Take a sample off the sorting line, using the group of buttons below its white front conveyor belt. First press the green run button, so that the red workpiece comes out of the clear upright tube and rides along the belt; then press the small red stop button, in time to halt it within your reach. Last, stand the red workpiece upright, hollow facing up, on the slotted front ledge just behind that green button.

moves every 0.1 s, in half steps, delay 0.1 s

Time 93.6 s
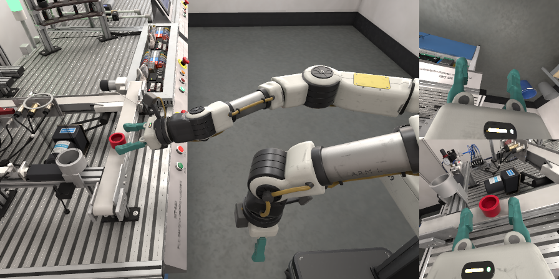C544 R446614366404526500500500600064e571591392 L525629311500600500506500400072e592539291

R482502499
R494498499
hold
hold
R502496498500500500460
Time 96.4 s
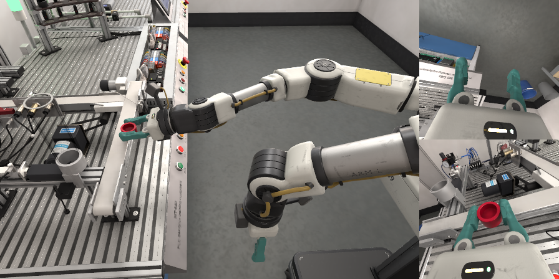C544 R450610371403526500500500600034e573588396 L525629311500600500506500400072e592539291

R547550531
R534568523
R520578514
R511580506
R506574501
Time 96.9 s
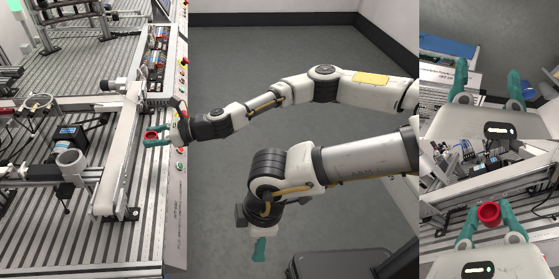C544 R460626378404526500500500600034e581598407 L525629311500600500506500400072e592539291

R504560501
R504542499
R503526496
R502512498
hold
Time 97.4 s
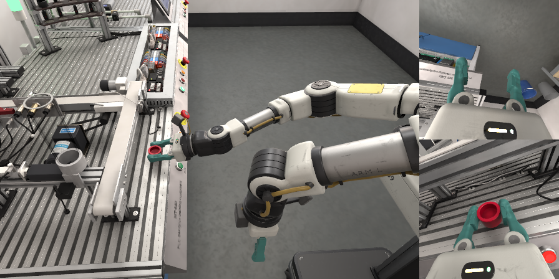C544 R460639378404526500500500600034e582608404 L525629311500600500506500400072e592539291

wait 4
R500496498
hold
R500496498
hold
hold
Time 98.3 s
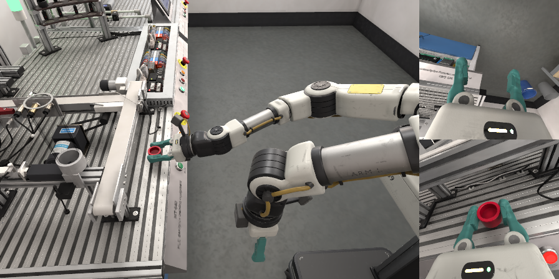C544 R460639378404526500500500600034e582609404 L525629311500600500506500400072e592539291

R502504498
R502512498
R502512498
R502508498
R502502498500500498500
hold
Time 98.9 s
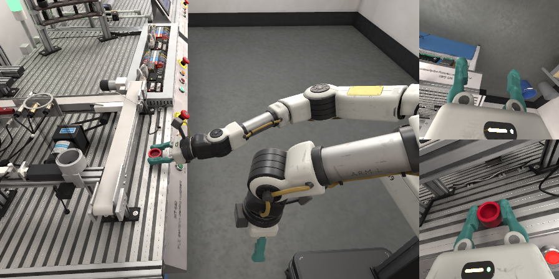C544 R460642378404526500500500600034e582610403 L525629311500600500506500400072e592539291

R502498498500500500500
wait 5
R502500498
hold
hold
R502498498
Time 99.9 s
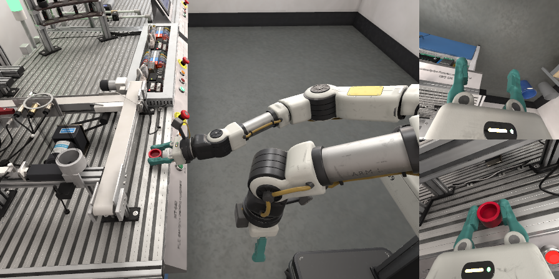C544 R460642378404527500500500600034e582610403 L525629311500600500506500400072e592539291

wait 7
R502498498500500500530
hold
hold
hold
hold
hold
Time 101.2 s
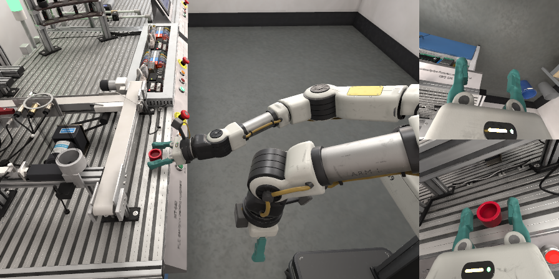C544 R460643378404527500500500600064e582610403 L525629311500600500506500400072e592539291

R506494499
R523484498
R541474498
R557464499
R567456499
